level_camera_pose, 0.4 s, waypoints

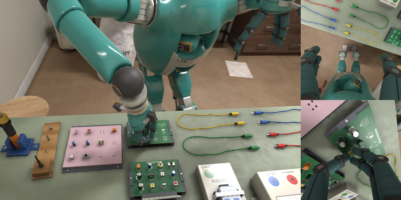R 24 504 385, 24 96 12, 39 -21 90, 1, tips 0 -10 145, 12 11 147, -12 5 145. L 327 250 536, 0 100 0, -93 0 -37, 126, tips 0 75 145, 12 -74 147, -12 -74 147. Camera 547, 4 68 74, 100 -7 0
R506626346524596512539479590001t500500500i500500500m500500500 L582563384500600500407500463126t500500500i500500500m500500500

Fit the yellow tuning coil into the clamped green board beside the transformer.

R506627346524596512539479590000t500503499i500493497
